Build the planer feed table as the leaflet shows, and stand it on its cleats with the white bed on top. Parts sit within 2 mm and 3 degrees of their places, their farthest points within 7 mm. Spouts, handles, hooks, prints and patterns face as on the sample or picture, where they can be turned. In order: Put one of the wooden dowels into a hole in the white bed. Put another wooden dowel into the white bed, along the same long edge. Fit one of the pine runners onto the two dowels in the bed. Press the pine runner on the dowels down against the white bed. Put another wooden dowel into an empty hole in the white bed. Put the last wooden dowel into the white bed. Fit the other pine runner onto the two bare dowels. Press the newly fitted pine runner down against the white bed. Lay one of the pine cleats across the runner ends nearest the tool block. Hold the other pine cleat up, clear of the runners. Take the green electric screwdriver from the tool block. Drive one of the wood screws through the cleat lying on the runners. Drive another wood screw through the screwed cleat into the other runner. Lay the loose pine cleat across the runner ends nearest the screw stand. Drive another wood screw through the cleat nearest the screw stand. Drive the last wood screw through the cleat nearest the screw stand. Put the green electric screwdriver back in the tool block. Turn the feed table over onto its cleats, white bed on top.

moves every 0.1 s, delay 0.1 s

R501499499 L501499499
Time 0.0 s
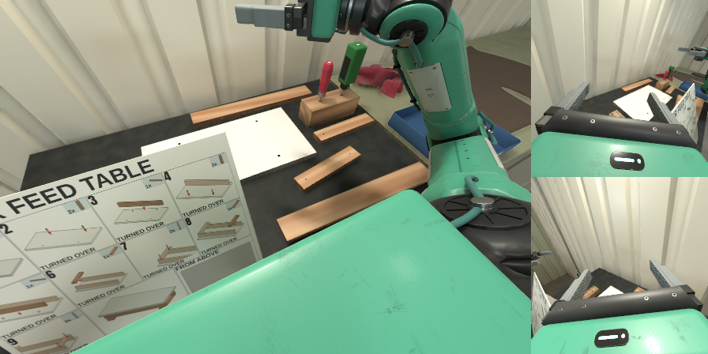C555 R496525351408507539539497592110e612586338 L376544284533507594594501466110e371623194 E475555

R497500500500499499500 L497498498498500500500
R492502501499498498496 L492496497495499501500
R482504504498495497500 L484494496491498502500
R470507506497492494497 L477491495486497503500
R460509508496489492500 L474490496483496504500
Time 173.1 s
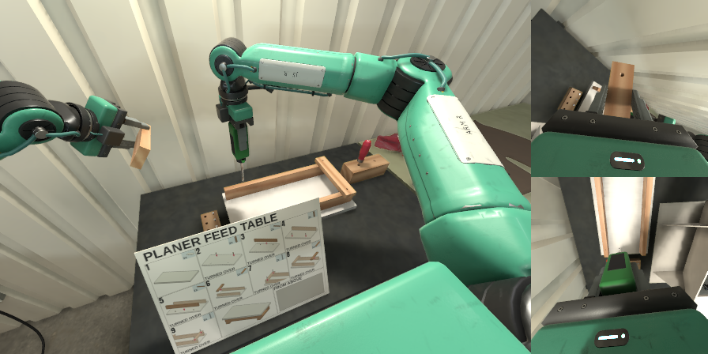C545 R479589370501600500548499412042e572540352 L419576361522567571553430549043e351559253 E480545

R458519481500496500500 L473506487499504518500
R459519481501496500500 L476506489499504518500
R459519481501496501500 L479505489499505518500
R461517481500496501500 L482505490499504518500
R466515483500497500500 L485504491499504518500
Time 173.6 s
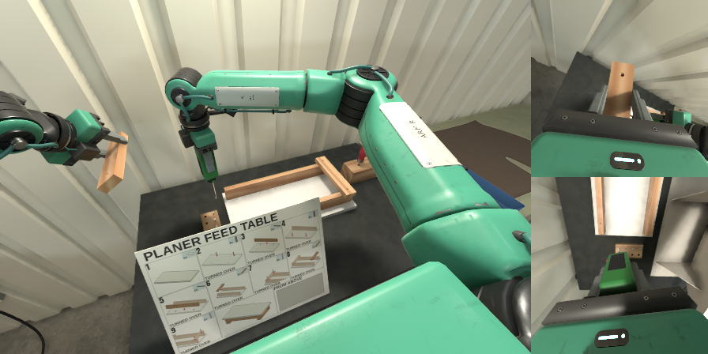C545 R456601360501600500555500416042e551545353 L405580354504573568577454544043e348556245 E480545

R473512487500497500500 L487504492498504518500e501492501
R483507492 L489503493498504518500e500491500
R493502496 L491503493499504518500
R499499498 L492502493499504518500
L493502494498504517500
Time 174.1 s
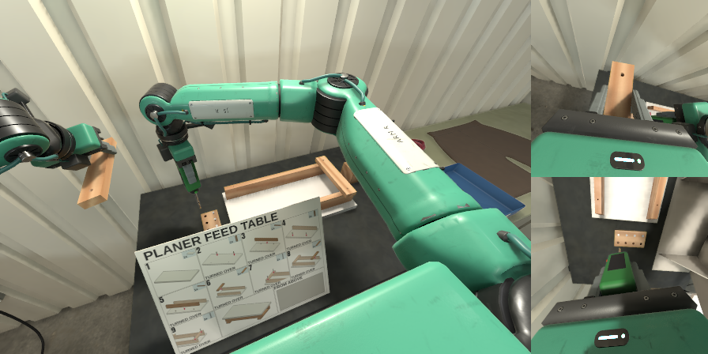C545 R445606356501600500557499418042e538548352 L398582351485573567591484538043e347552244 E480545

L495501496499503512500
L497500497500501507500
hold
hold
hold
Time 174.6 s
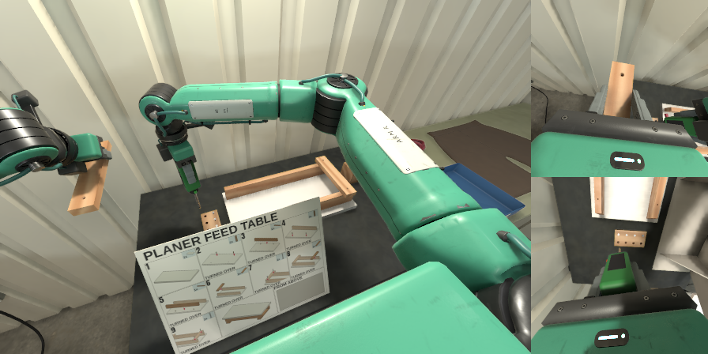C545 R445606356501600500557499418042e538549352 L395583349476570567594499535043e347551244 E480545

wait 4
R503498499 L503498500
L504498500
hold
hold
R502498499
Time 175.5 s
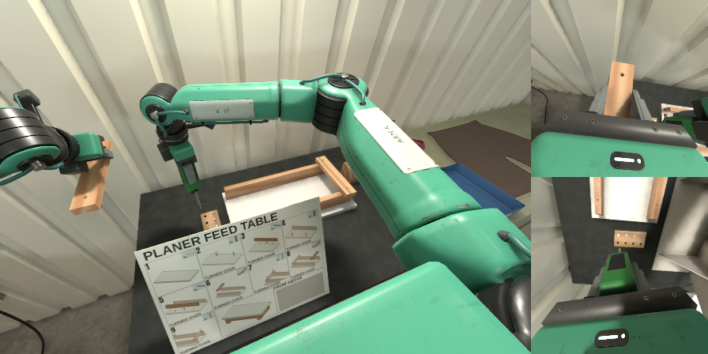C545 R445606356501600500557499418042e539549352 L396583350476570567594499535043e348551244 E480545

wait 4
R505500501
R509503503
R514506506501500500500
R517507507
R516508507
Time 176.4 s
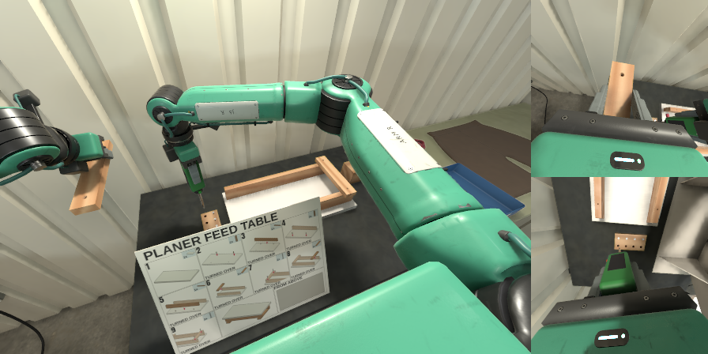C545 R449608357501600500557500418042e542549352 L396583350476570567594499535043e348551244 E480545

R512508505
R507509502
R503510500
R501508499
R501505499501500501500
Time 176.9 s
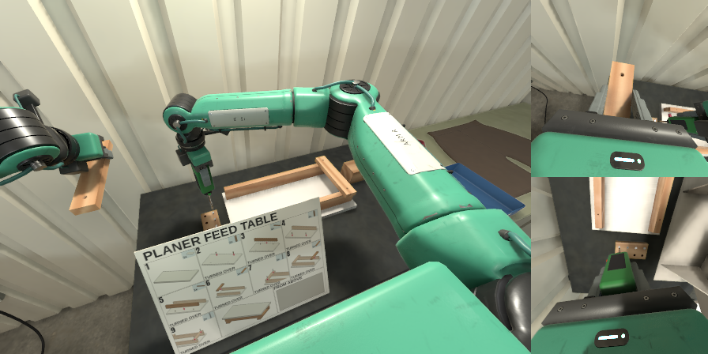C545 R453614360501600501557500418042e546552353 L396583350476570567594499535043e347551244 E480545

hold
hold
hold
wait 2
R502499499
R502501499
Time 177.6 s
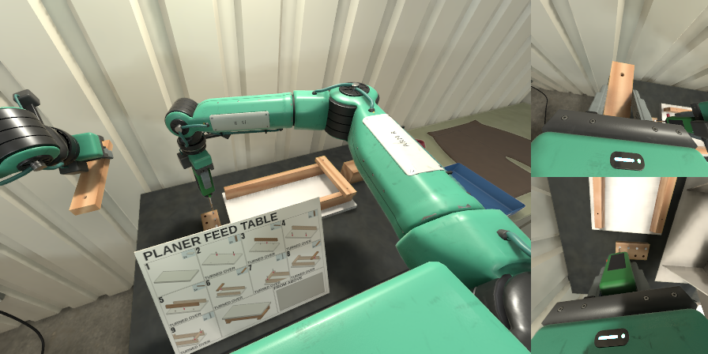C545 R453615360500600501557501418042e546553353 L396583350476570567594499535043e348551244 E480545

R502501499
R501501499
R501501499
R501501499
R501501499
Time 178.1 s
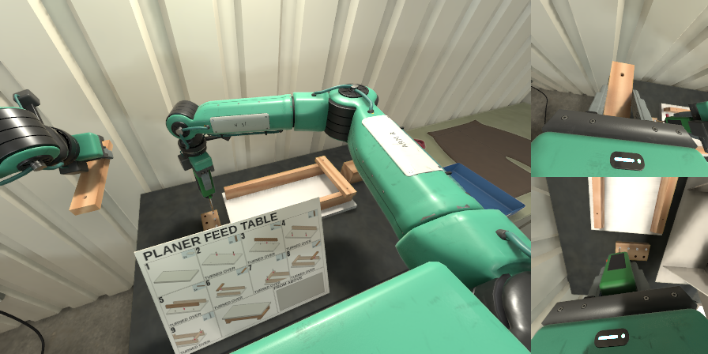C545 R453617360501600501557501418042e546554353 L396583350476570567594499535043e348551244 E480545

R502502499
hold
hold
hold
hold
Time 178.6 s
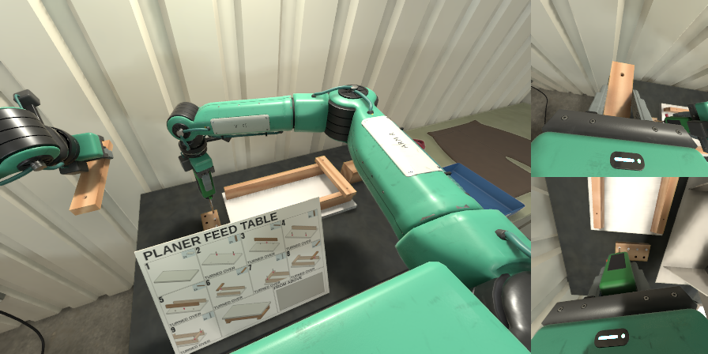C545 R453618360500600502557501418042e546555354 L396583350476570567594499535043e347551245 E480545

R501500499
hold
hold
R502501499
hold
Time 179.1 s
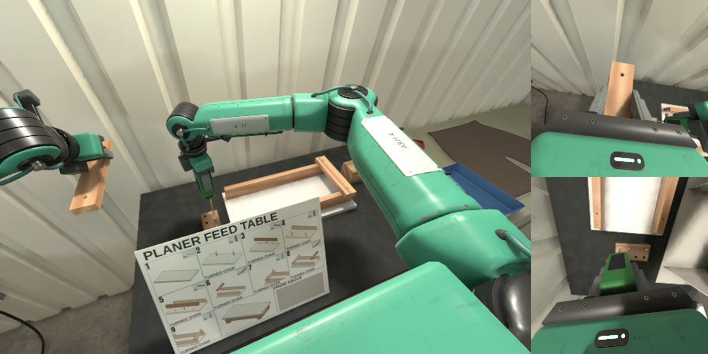C545 R453618360500600502557501418042e546555354 L396583350476570567594499535043e347551245 E480545

hold
hold
hold
hold
R501497499
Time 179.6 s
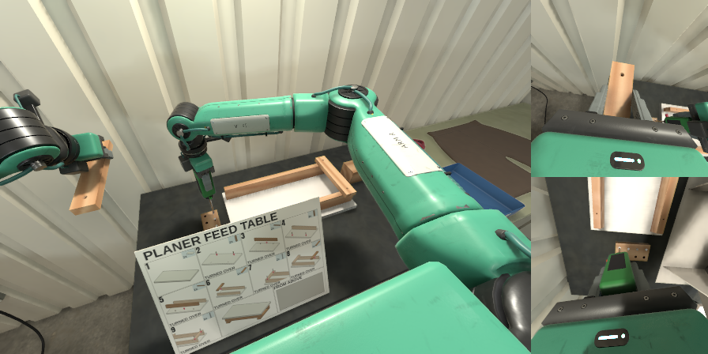C545 R453618360500600502557501418042e546555354 L396583350476570567594499535043e347551245 E480545

R501493499
R501485499
R501479499
R501474499
R501473499
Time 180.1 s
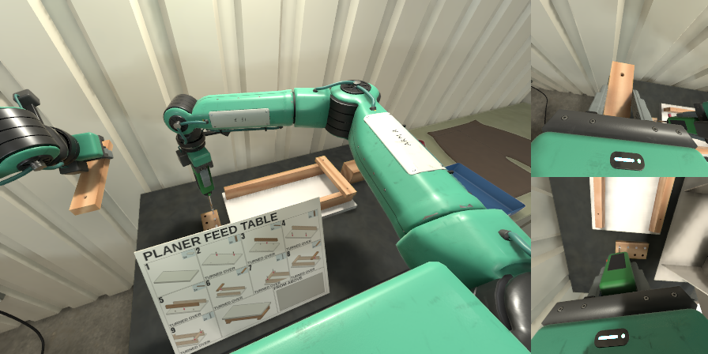C545 R453612360501600501557501418042e547552353 L396583350476570567594499535043e348551244 E480545

R501479499
R501487499
R501494500
hold
R502498499
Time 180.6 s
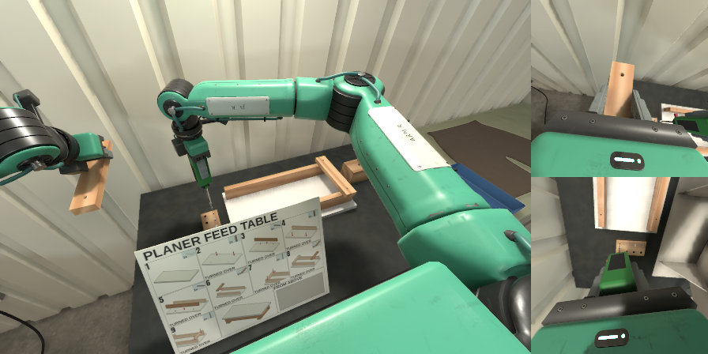C545 R453605360501600501557501418042e546548353 L396583350476570567594499535043e348551244 E480545

hold
hold
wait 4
R507495500501500499500
R514491500503500497500
R525485503506501495500
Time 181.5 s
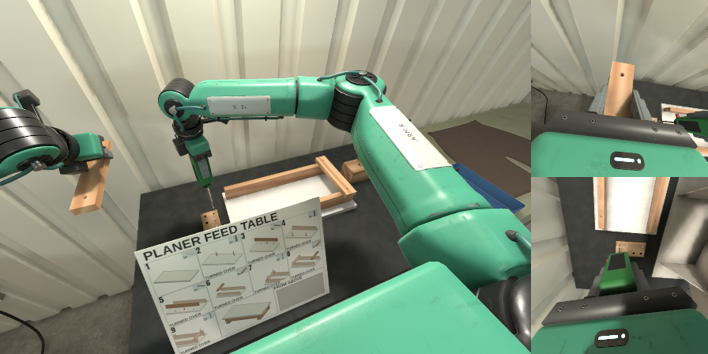C545 R455604360502600503557501418042e547548353 L396583350476570567594499535043e348551244 E480545

R536481506508502493500
R545479510509501493500
R549478514510501494500
R549481517508501496500
R549484520506501498500
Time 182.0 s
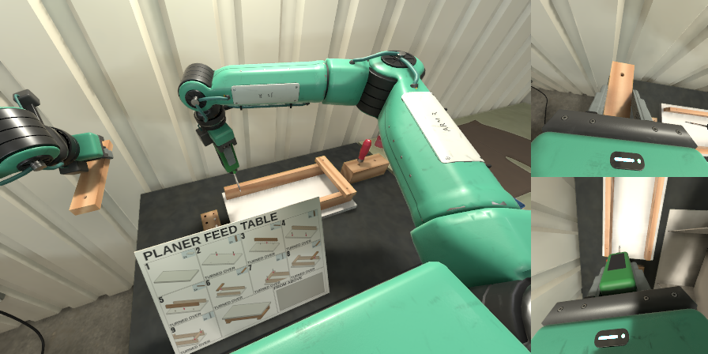C545 R476594366513597519556508418042e560539352 L396583350476570567594499535043e347551244 E480545

R548487523e542494494 L501499499
R547489525502500501500e543496492
R546491526501499502500
R546493526500499503500
R545493526499500503500
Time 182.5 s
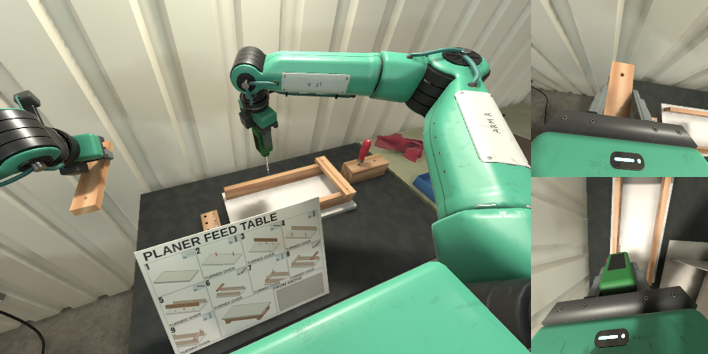C545 R501589380511597523556513418042e584537349 L396583350476570567594499535043e347552244 E480545

R544495526498500503500
R544496526496499503500
R544497526495499502500
R544497526496499502500e520505491
R544497526496499502500e518504491
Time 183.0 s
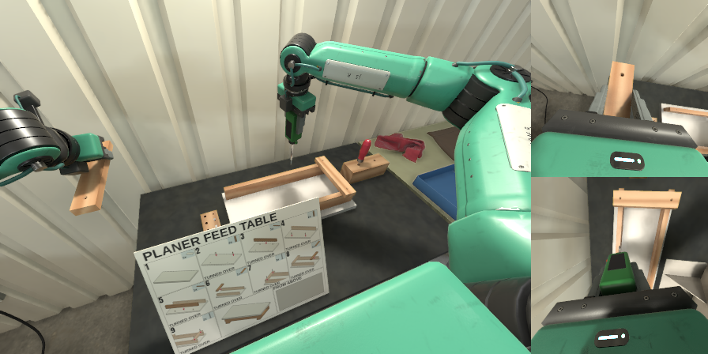C545 R524588395506599516556510418042e602541342 L396583350476570567594499535043e347552244 E480545

R544497525495500502500e513503493
R543498525495500502500e508504496
R544498525495499501500e505504498
R543498524495499501500e501502500
R537498521495499501500
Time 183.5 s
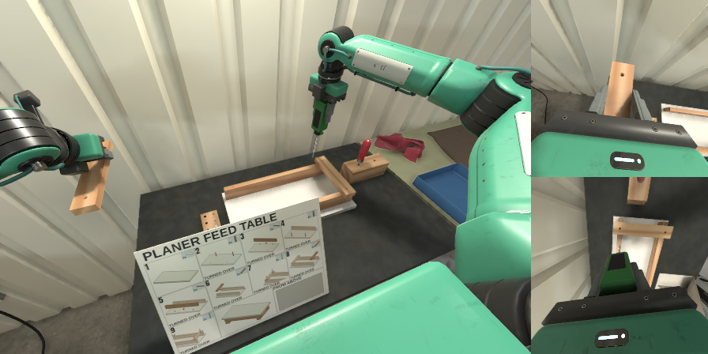C545 R548588410502600506557504418042e610544338 L396583350476570567594499535043e347552244 E480545

R530497517496500501500
R519497510498500500500
R510497504
R503497500
R500498499500500500500
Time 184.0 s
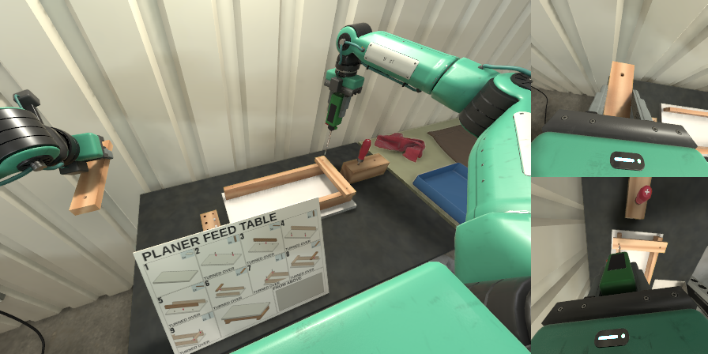C545 R560588417501600501558500418042e610544338 L396583350476570567594499535043e347551244 E480545

hold
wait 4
R500497498
hold
R498497498
R498497497
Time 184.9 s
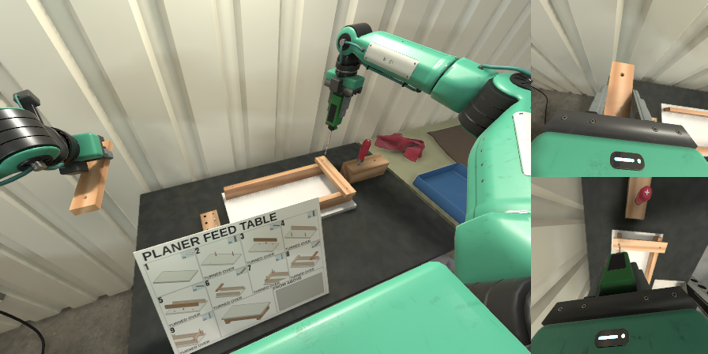C545 R560588417501600500558500418042e610544338 L396583350476570567594499535043e347551244 E480545

hold
R500497498
hold
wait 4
R499502500
R499507501
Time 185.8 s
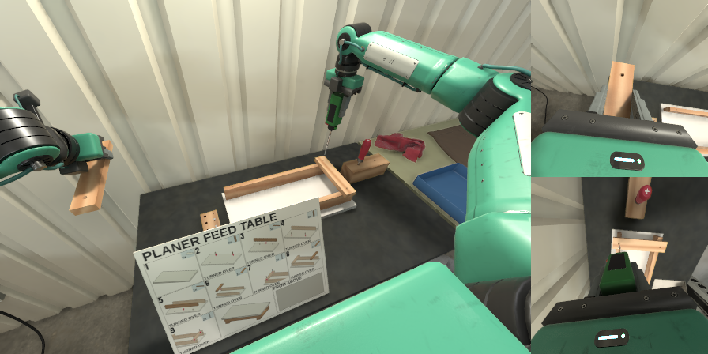C545 R560588417501600500558500418042e610544338 L396583350476570567594499535043e347551244 E480545

R499511501
R499512500
R499508499
R500504499
hold
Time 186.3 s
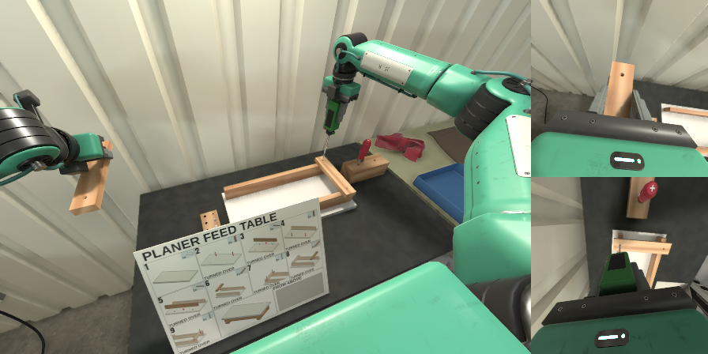C545 R559594418501600500558500418042e610546339 L396583350476571567594499535043e347551244 E480545

hold
hold
R499499498
R499501497
R500502497
R500503498
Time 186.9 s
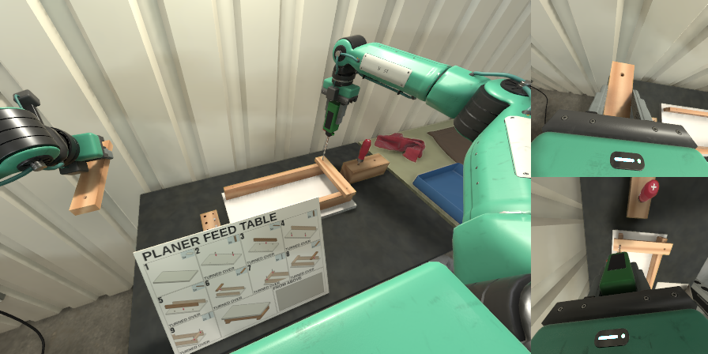C545 R559595418501600500558500418042e610547339 L396583350476570567594499535043e347551244 E480545

R500503499
R500503499
R500503498
R500503498
R500503498
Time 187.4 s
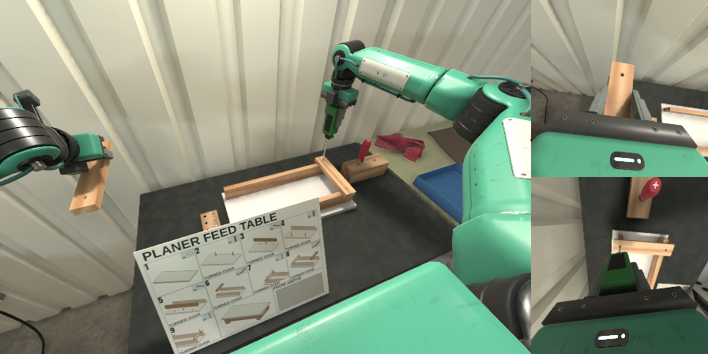C545 R559598418501600500558500418042e610548339 L396583350476570567594499535043e347551244 E480545

R500503498
R500503498
R500503498
R500503498
R500497499
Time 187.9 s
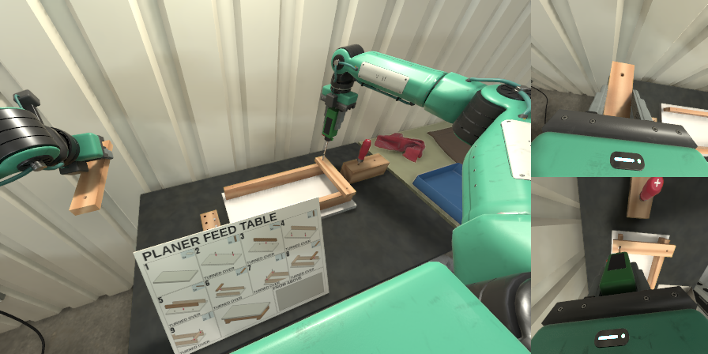C545 R560600418501600500558500418042e610549339 L396583350476570567594499535043e347551244 E480545

hold
R500498499
hold
hold
hold
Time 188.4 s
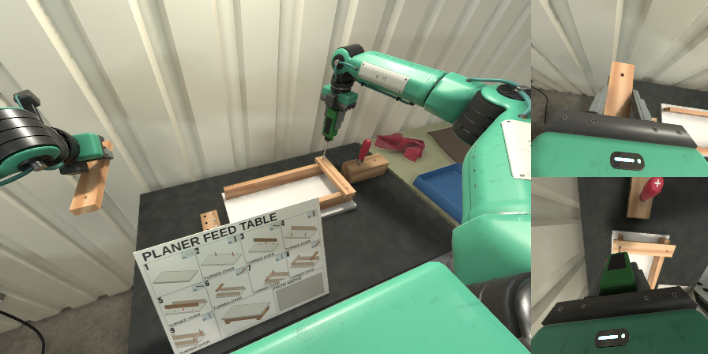C545 R560600418501600500558500418042e610549339 L396583350476571567594499535043e347551244 E480545

R500499499
R500502499
R499505498
R500507498
R501509499
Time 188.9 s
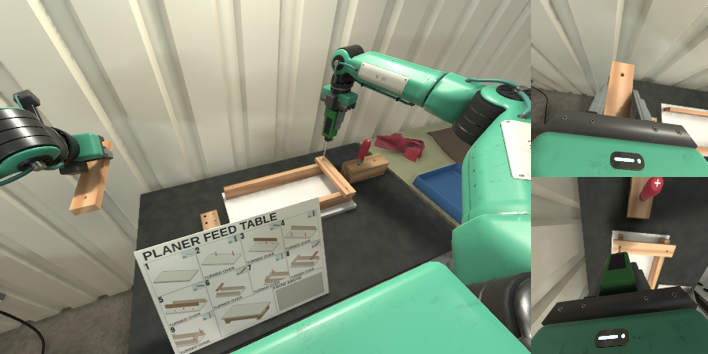C545 R560601419501600501558500418042e610549339 L396583350476570567594499535043e347551245 E480545

R501510500
hold
R501511499
hold
hold
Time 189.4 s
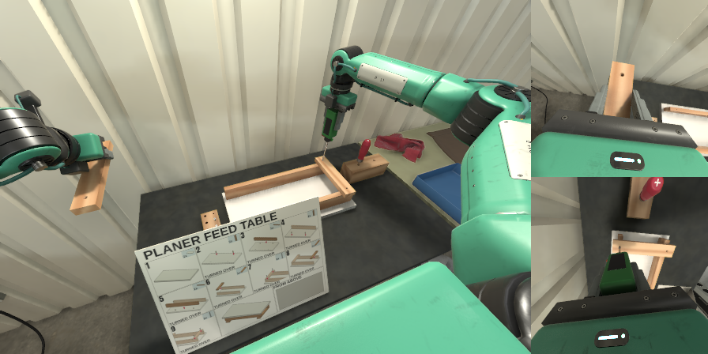C545 R560601419501600501558500419042e610549340 L396583350476570567594499535043e347552245 E480545

hold
R501510500
hold
hold
hold
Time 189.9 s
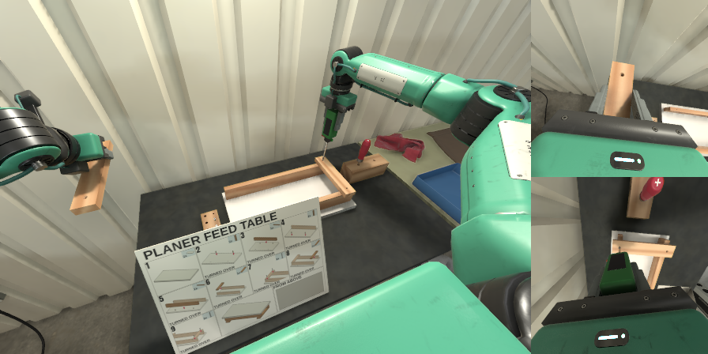C545 R560601419501600500558500419042e610550340 L396583350476570567594499535043e347552245 E480545

hold
hold
hold
R500510500
R500512500
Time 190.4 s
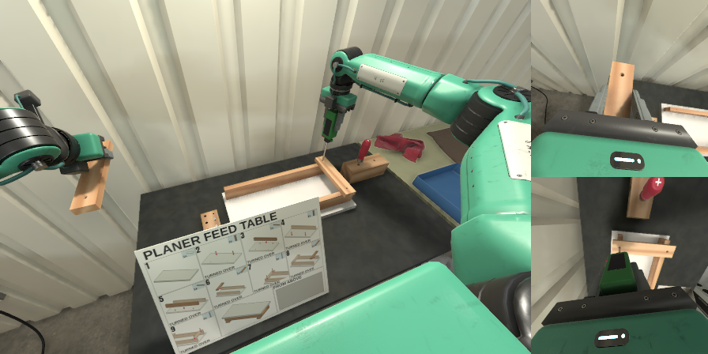C545 R560602419501600500558500419042e610550340 L396583350476570567594499535043e347552245 E480545

R500514500
R501514501
R501515501
hold
R501515500
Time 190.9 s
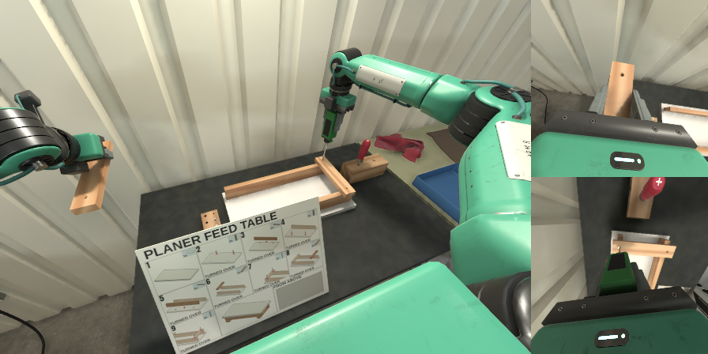C545 R560602420501600500559499419042e609550341 L396583350476570567594499535043e347552246 E480545

R501515500
R501516500
hold
hold
hold
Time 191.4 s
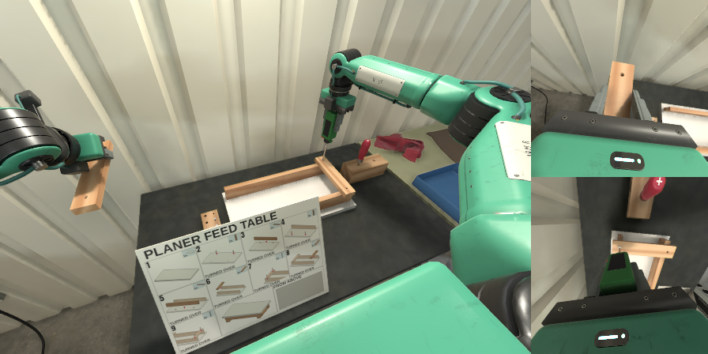C545 R560603420501600500559499419042e609550341 L396583350476570567594499535043e347552246 E480545

R501516500
hold
hold
hold
R501516501
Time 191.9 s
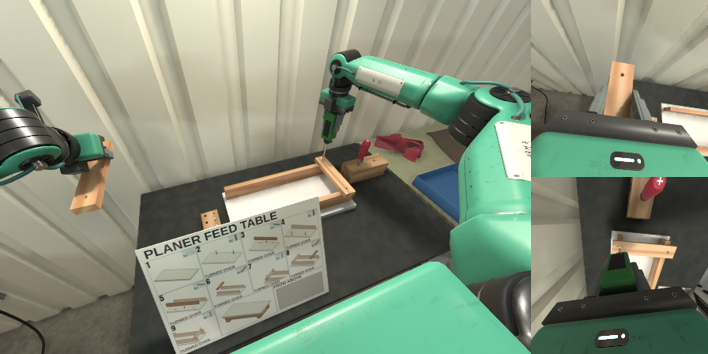C545 R560603420502600500559499419042e609550341 L396583350476570567594499535043e347552246 E480545

hold
hold
R501516500
hold
hold
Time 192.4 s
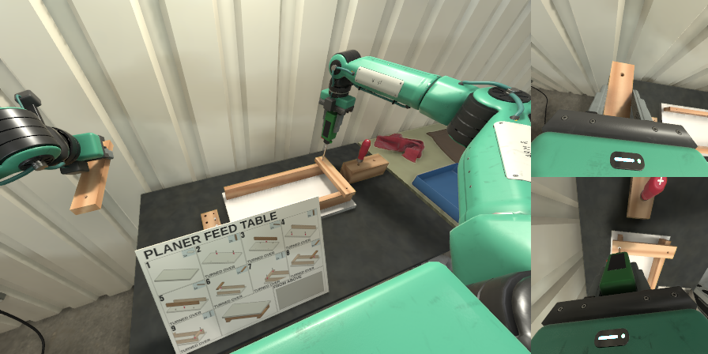C545 R560604420502600500559499419042e609551341 L396583350476570567594499535043e347552246 E480545

R501516500
hold
hold
R501516500
hold
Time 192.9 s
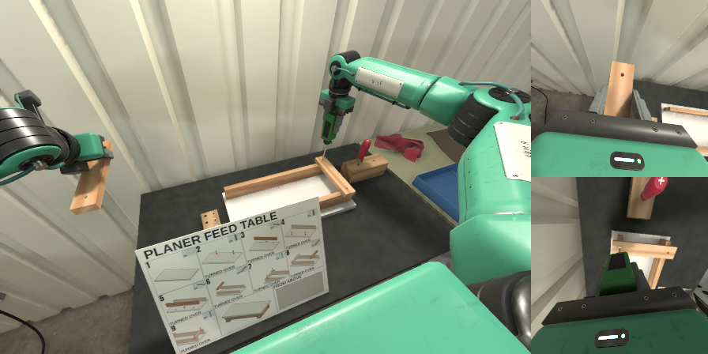C545 R560604420502600500560499420042e609551341 L396583350476570567594499535043e347552246 E480545

hold
hold
R501517501
hold
R501516500
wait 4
